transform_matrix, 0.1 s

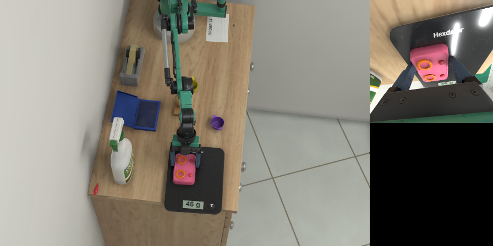R 536 103 36, 34 2 -94, -5 100 0, 64. Camera 1365 193 1698, -50 -6 -86, -12 99 1
matrix: -0.941 -0.048 0.336 0.536 -0.044 0.999 0.018 0.103 -0.336 0.002 -0.942 0.036; gripper: 0.064

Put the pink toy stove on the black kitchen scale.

matrix: -0.941 -0.048 0.335 0.536 -0.044 0.999 0.018 0.103 -0.336 0.003 -0.942 0.036; gripper: 0.076
